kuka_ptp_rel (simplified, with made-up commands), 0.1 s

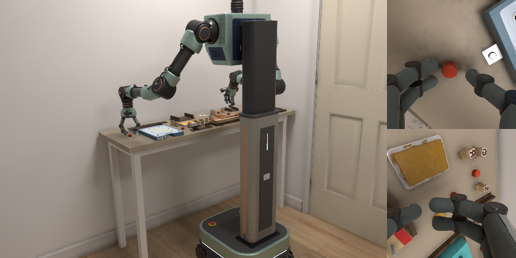R joints -19 -1 122 -11 -67 16, 441 -271 108, 57 -16 -81, 78 -22 59, 12, tips 0 -43 132, 12 -14 124, -12 -14 124. L joints 13 29 72 28 -87 45, 470 456 28, 0 0 -100, -60 -80 0, 34, tips 0 26 145, 12 -25 146, -12 -25 147. Torso joints 824. Base. Camera -1306 1273 539, 79 -56 -26, -59 -81 -3

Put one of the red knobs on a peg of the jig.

R: GRIP(11.5)
L: PTP_REL {A1 0.05, A2 -0.19, A3 -0.40, A4 -0.18, A5 0.34, A6 -0.13}
